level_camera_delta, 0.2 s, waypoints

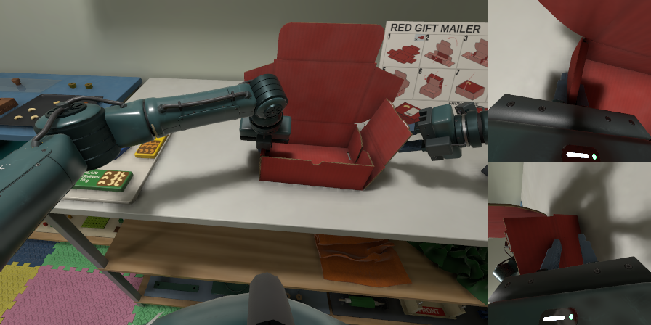R 332 317 414, -64 59 49, 63 77 -9, 34. L 54 372 464, 6 90 43, 99 0 -13, 10. Base. Head 5 43. Camera 394, 0 68 73, 100 0 0

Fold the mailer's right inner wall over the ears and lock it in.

R477491509502502500536 L497527501502500501499
